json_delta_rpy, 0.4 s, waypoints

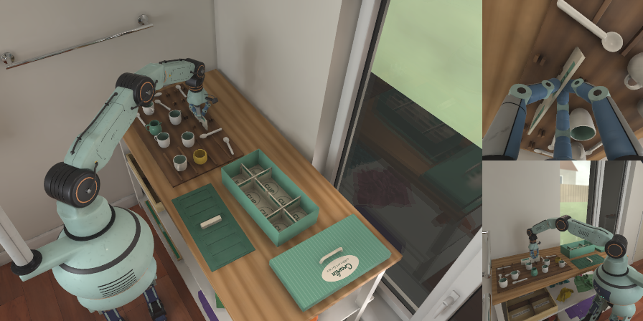R 333 -598 69, 0 -4 -100, -1 100 -4, 2, tips 0 -12 146, 7 4 147, -6 4 147. Base. Camera -956 -32 1274, 58 -35 -73, -52 -85 0

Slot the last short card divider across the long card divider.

{"arm": {"position": {"x": 0.0, "y": 0.0, "z": 16.0}, "grip": 0.00, "thumb": {"thumb_x": 0.0, "thumb_y": 9.9, "thumb_z": -4.9}, "index": {"index_x": -12.8, "index_y": -7.6, "index_z": -7.8}, "middle": {"middle_x": 10.9, "middle_y": -7.0, "middle_z": -7.7}}, "base": {"forward": 0.7, "left": 0.1, "turn_left": 0.0}}
